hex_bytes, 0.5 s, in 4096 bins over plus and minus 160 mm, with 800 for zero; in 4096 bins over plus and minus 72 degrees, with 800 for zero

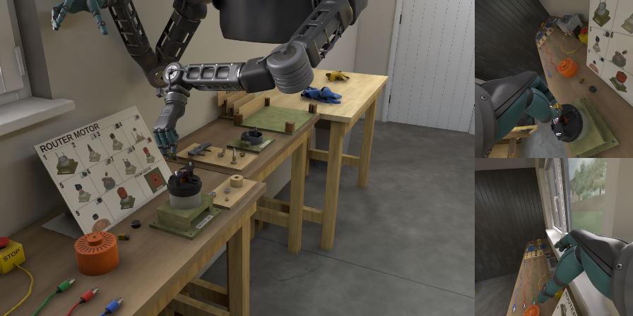R -412 147 1219, 19 66 -72, -82 -29 -49, 96, tips 15 -12 123, 21 106 124, 4 106 125, -13 107 122. L -193 495 1172, 18 98 -9, 43 0 90, 1, tips 16 -36 124, 16 -59 125, 7 -45 63, -10 -43 55. Base. Camera 1548, 0 40 92, 100 1 0

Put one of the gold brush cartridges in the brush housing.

8008008008008008000008008008008008008008008008008008008008628019F67FF8087FAFFF800800800800800800800800800800800800800800800
